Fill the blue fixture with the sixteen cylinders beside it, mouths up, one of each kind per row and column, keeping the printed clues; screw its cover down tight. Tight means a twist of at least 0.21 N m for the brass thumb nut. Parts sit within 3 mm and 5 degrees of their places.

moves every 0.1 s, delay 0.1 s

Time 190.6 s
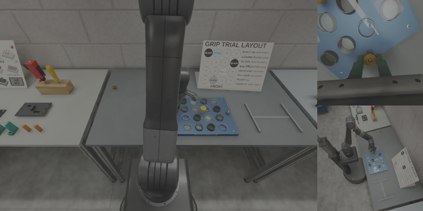C549 R522657376500600500429500430029e502519334 E500549

R500500499500559500500
R500500499500546500500
R500500499500523500500
hold
hold
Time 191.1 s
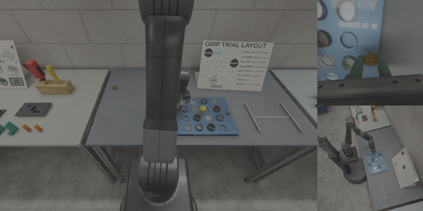C549 R522657376500600500401500487029e502519334 E500549

R500500499500500500510
hold
hold
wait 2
R500499500
R500499500501496500500
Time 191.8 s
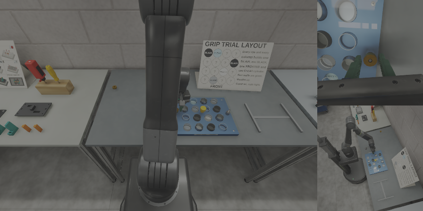C549 R522657376500600500401500486039e502519334 E500549

R500499500501475500500
R499499499500453500500
R499500499500443500500
R500500500500441500500
R500500499500441500500
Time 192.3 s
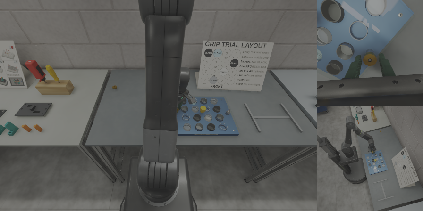C549 R522657376500600500441500419039e502519334 E500549

R500499499500441500500
R500499499500441500500
R500499500500441500500
R500500500500441500500
R500500499501441500500
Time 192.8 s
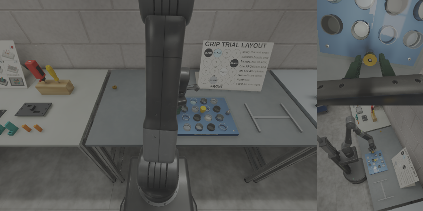C549 R522657376500600500546500411039e502519334 E500549

R500500499501441500500
R500499499500441500500
R500499499500441499500
R500500500500441499500
R499500499500441500500
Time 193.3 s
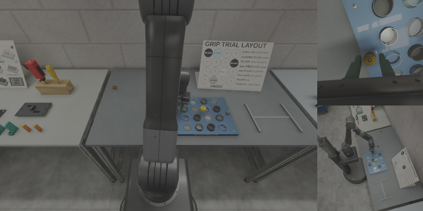C549 R522657376500600500600500501039e502518334 E500549

R499500499500441500500
R500499499500441500500
R500499500500441500500
R500499500500441500500
R500500499501441500500
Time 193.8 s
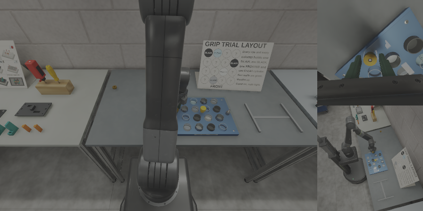C549 R522657376500600500543500590039e502519334 E500549

R500500499501441500500
R500499499500441499500
R500499500500441499500
R500500499500442500500
R500500499500442500500
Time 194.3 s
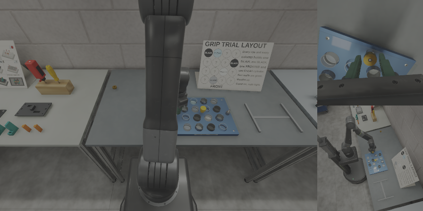C549 R522657376500600500439500579039e502519334 E500549

R500499499500445500500
R499499499500465500500
hold
R500500500
R500500500501500500500
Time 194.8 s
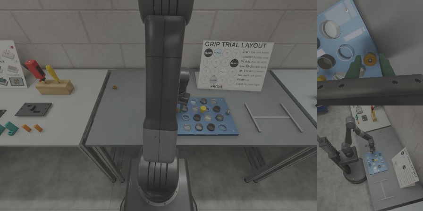C549 R522657376500600500407500538039e502519334 E500549

hold
R500499499500500500500
hold
hold
R500500499500500500461
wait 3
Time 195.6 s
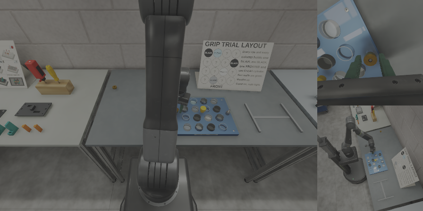C549 R522657376500600500407500537039e502519334 E500549

hold
hold
R500499499500504500500
R500499499500525500500
R500499499500547500500
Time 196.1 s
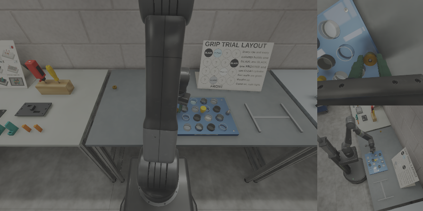C549 R522657376500600500410500544029e502519334 E500549

R500499499500557500500
R500499499500558500500
R500499499500558500500
R500499499500559500500
R500499499500559500500
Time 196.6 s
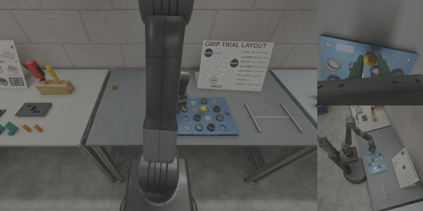C549 R522657376500600500494500600029e502519334 E500549

R500499499500559500500
R500499499500559500500
R500499499500559500500
R500499499500559500500
R500499499500559500500
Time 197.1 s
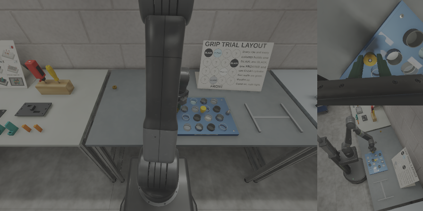C549 R522657376500600500587500550029e502519334 E500549

R500499499500559500500
R500499499500559500500
R500499499500559500500
R500499499500559500500
R500499499500559500500
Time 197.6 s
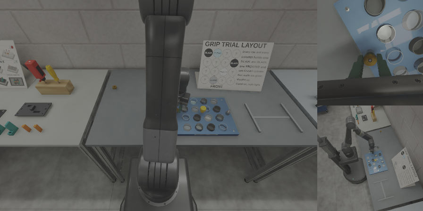C549 R522657376500600500583500445029e502519334 E500549

R500499499500559500500
R500499499500559500500
R500499499500559500500
R500499499500559500500
R500499499500559500500
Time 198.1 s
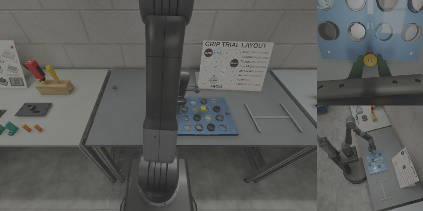C549 R522657376500600500488500401029e502519334 E500549

R500499499500559500500
R500499499500559500500
R500499499500559500500
R500499499500555500500
R500499499500534500500
